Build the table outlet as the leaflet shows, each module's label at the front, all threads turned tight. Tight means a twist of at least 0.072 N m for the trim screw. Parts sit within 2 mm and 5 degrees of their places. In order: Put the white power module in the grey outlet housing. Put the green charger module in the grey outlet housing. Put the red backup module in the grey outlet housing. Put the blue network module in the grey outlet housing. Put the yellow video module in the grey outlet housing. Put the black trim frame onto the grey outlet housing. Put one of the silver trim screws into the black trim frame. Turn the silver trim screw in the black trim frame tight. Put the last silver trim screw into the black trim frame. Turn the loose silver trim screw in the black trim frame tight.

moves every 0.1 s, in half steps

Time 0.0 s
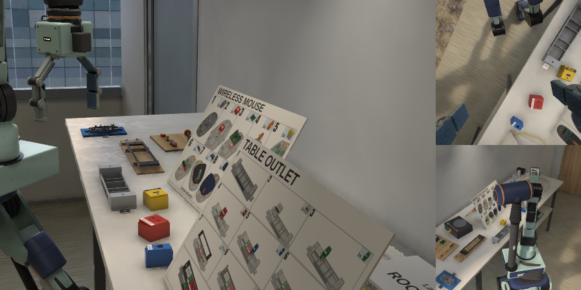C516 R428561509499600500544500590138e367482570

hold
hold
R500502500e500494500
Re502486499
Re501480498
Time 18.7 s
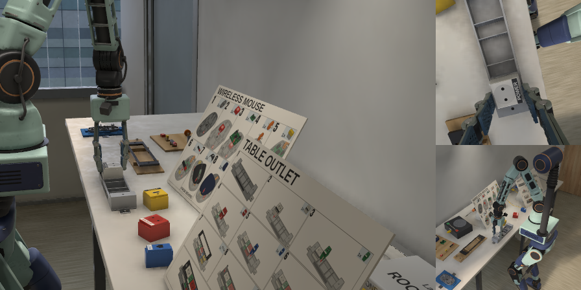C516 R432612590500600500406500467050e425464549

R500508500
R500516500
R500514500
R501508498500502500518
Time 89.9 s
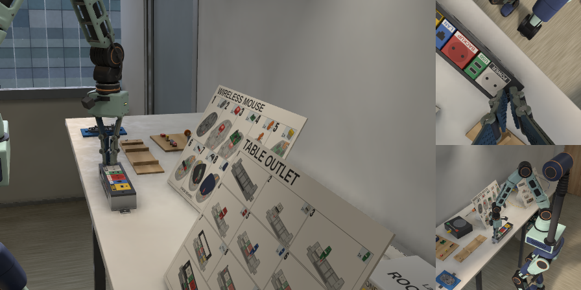C516 R429610597500600500405499530008e405466556

R502500501501612498500
R502500501500612500500
R502500501500612500500
R502500501500610500500
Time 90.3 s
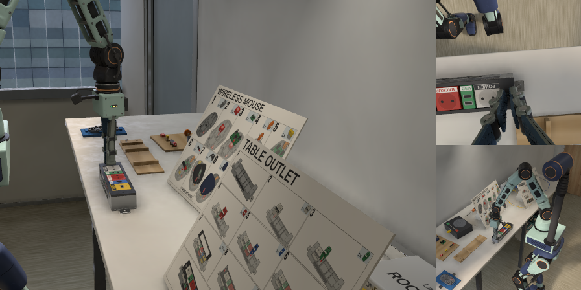C516 R429610597499600500459500591008e399466561

R502500501501610498500
R502500501501612498500
R502500501501612498500
R502500499500612500500
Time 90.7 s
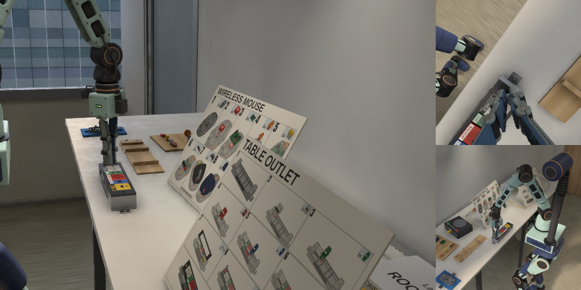C516 R429611597500600500531500595008e394466566

R502500499500612500500
R502500499501612498500
R502500499501612498500
R502498499501612498500
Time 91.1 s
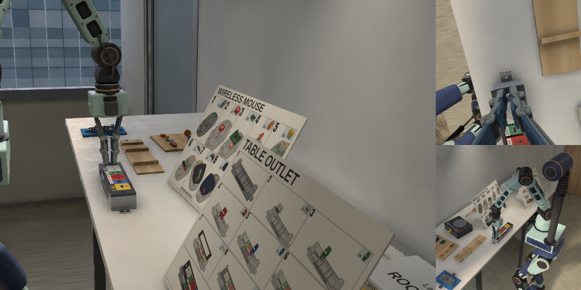C516 R429611597500600500595500530008e388467570

R502500499500610500500
R502500501500598500500
R502498501501572498500
R500498500501544498500
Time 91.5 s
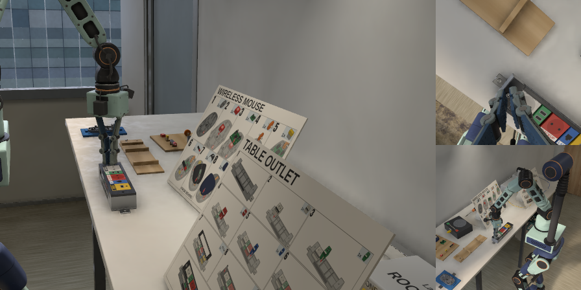C516 R428611597500600500596501471008e383469575

hold
R502498501500504500500
hold
hold
R500498500500492500510
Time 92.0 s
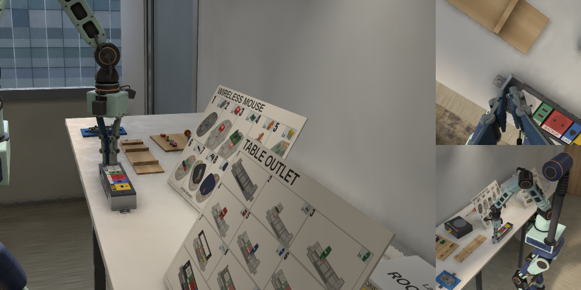C516 R428611597500600500593500462008e382469575

R500496500500480500507
R500498500498444499500
R501500498498408499500
R501500498498390499500
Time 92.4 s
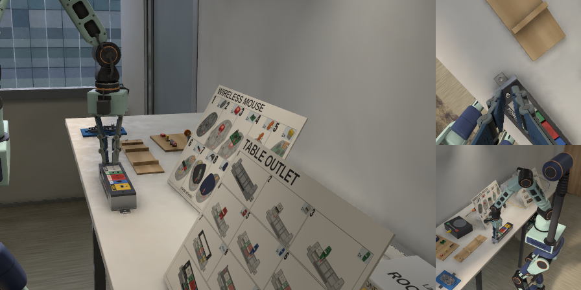C516 R429610597500600500600500502015e385468573

R501500498500388500500
R498500499500388500500
R498500499498390501500
R499500502498388501500
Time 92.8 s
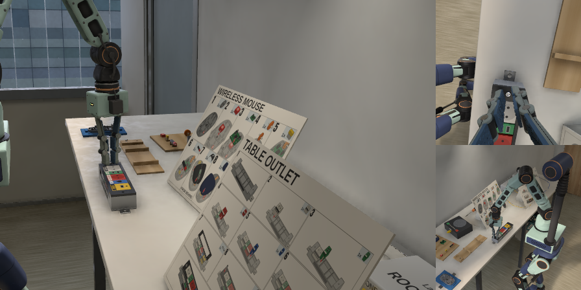C516 R429610597500600500565500576015e391466567

R502500501500388500500
R501500498500388500500
R499500498499388502500
R499500502499390502500
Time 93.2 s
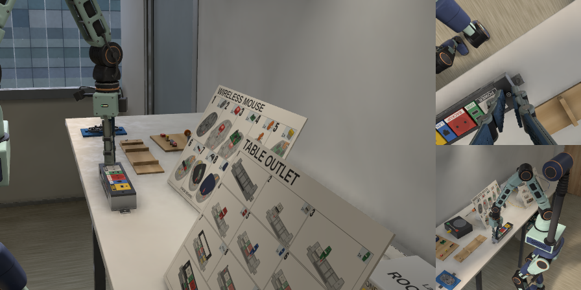C516 R429610596500600500486500599015e397466563

R501500502500390500500
R500500500500388500500
R500500500498388499500
R500500500498388499500e519500485
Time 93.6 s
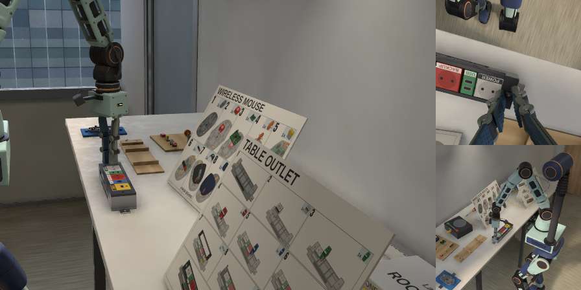C516 R429610597500600500417500556015e402466558

R500500500500390500500
R499500498499390502500
R501500498499388502500
R500500500500388500500
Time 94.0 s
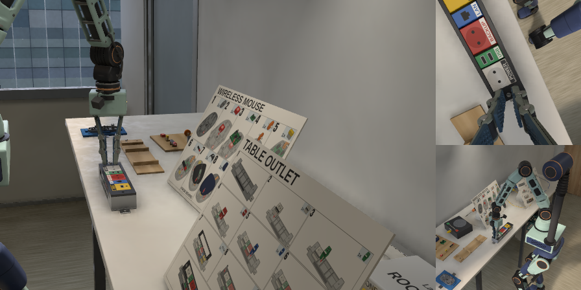C516 R429610597500600500403500476015e407466554

R500500500500388500500
R500500500500388500500
R500500500500390500500
R498502499500390500500
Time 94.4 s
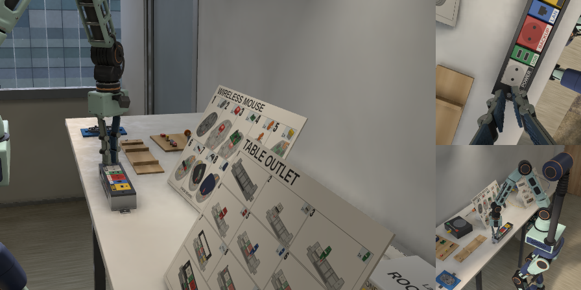C516 R430610597500600500453500411015e413467549

R500502500500388500500e527510481
R500500500500388500500
R499500502499394502500
R500502500500414500500
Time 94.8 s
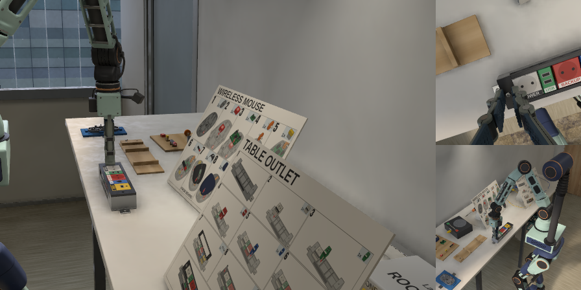C516 R429610597500600500525500403015e420470544

R500504500500440500500
R498502499500468500500
hold
hold
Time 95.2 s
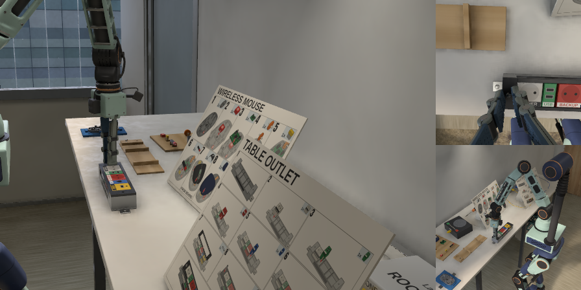C516 R430610597500600500559500420015e422471543

hold
hold
R500502500500508500485
R500502500500522500500
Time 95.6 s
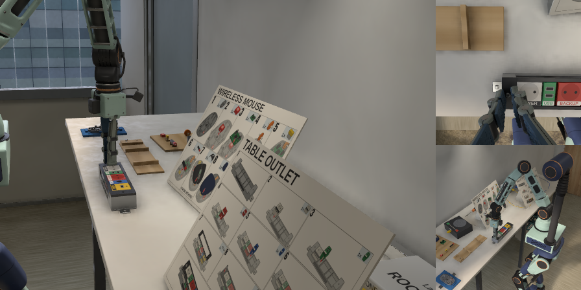C516 R430610597500600500555500417009e422471543

R500500500500556500500
R500500500500592500500
R500500500500608500500
R500500500500612500500
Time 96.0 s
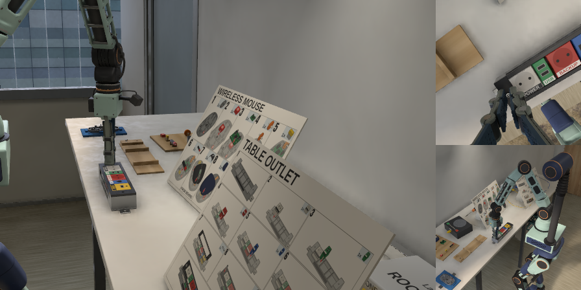C516 R429610597500600500491500400008e417469547

R500500500500614500500
R500500500498612499500
R502500501498610499500
R502500501500610500500
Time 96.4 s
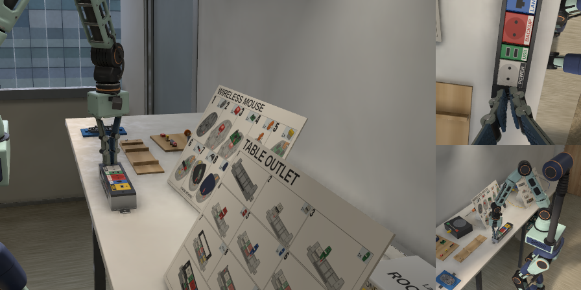C516 R429610597500600500420500440008e411467552

R502500501501610498500
R502500501501612498500
R502500501500612500500
R502500501500612500500
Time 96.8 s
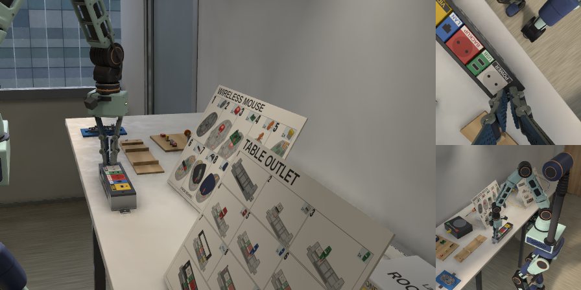C516 R429610597499600500402499520008e405466556

R502500501500612500500
R502500501501612498500
R502500501501612498500
R502500501501612498500
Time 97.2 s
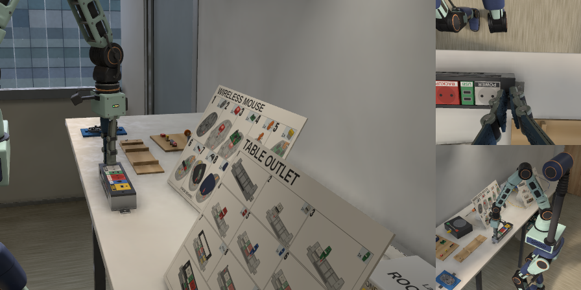C516 R429610597500600500450500587008e400466561

R502500501500610500500
R502500501500612500500
R502500501501612498500
R502500501501610498500
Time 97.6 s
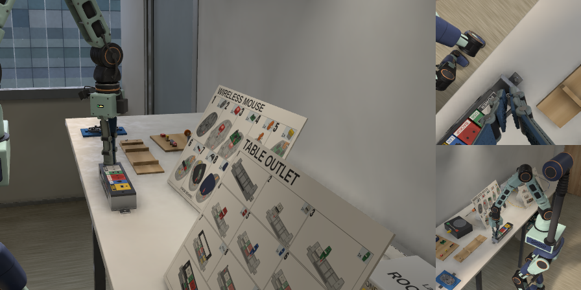C516 R429611597500600500531500595008e394466565

R502500501501612498500
R502500501501612498500
R502500501501612498500
R502500501502612499500
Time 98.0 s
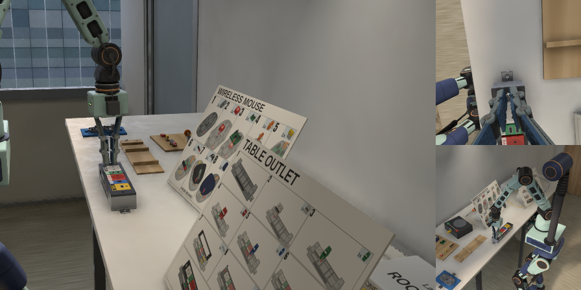C516 R429611597500600500592500540008e388467570

R502500501502610499500
R502500501500606500500
R502500501500586500500
R502500501501560498500
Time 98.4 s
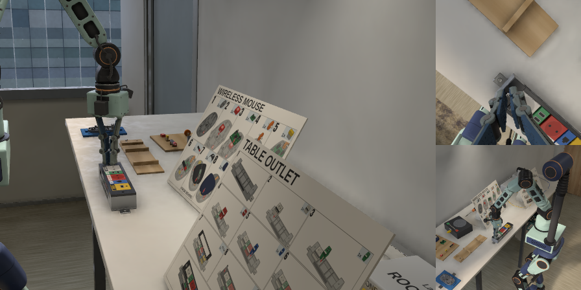C516 R428611597499600500596501471008e383469575

R502500501501532498500
hold
hold
R502498501500490500510
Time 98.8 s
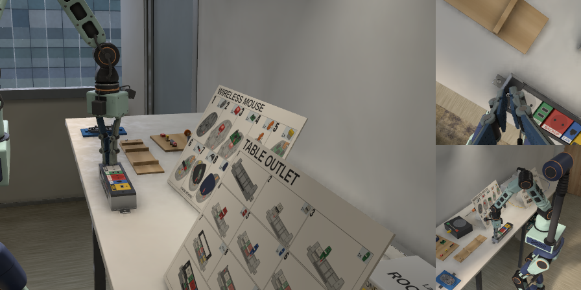C516 R428611597500600500593500462008e382469576

R502496501500478500507
R500496500498442499500
R498500499498406499500
R498502499498390499500
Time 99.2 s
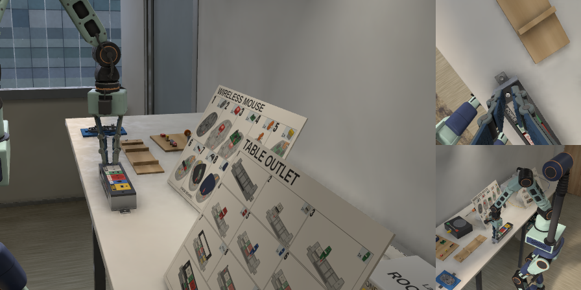C516 R429610597500600500599500512015e384468573

R501500498500388500500
R500500500499388502500
R500500500498390501500
R500500500498390499500
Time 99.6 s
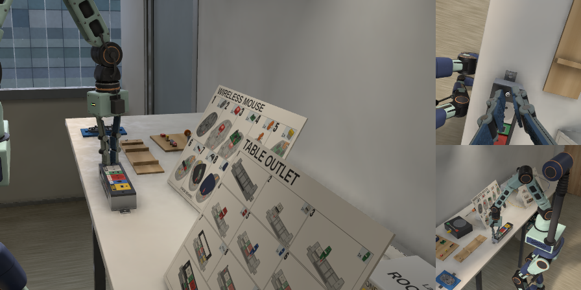C516 R429610597500600500557500582015e391467568

R500500500500388500500
R500500500499388502500
R500500500499386502500
R500500500500388500500
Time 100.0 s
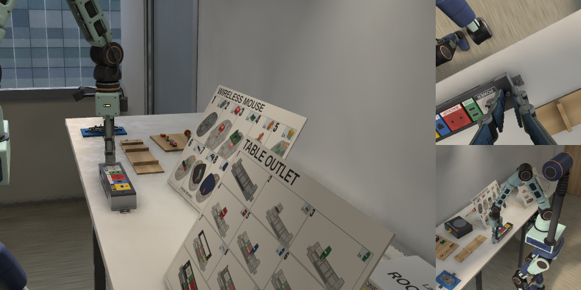C516 R429610597500600500476500597015e396466563

R501500498500390500500e517500484
R500500500500390500500
R499500502498388499500
R500500500498388499500
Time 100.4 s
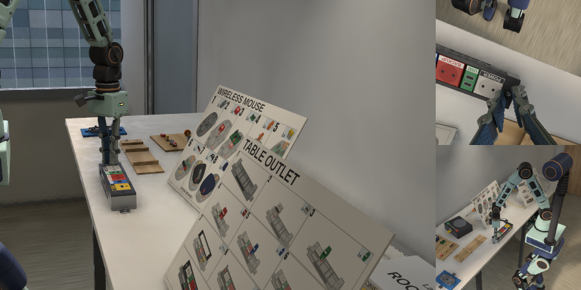C516 R429610597500600500417500556015e401466559

R500500500499388502500
R500500500499388502500
R501500498500390500500
R498500499500390500500
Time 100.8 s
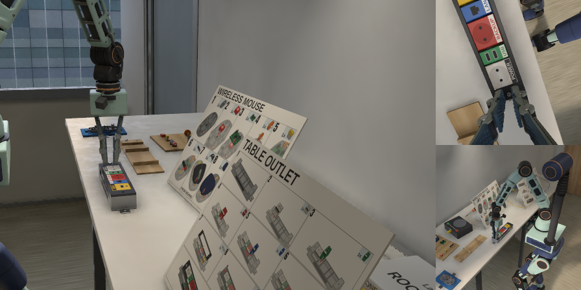C516 R429610597500600500406500465015e406466555

R498500499500388500500
R500500500500390500500
R500500500500390500500
R500500500500388500500
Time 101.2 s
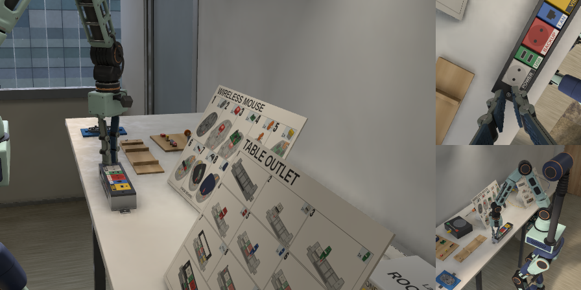C516 R429610597500600500463500407015e412467550

R500502500500388500500
R500502500500390500500
R500500500500392500500
R500502500499414502500
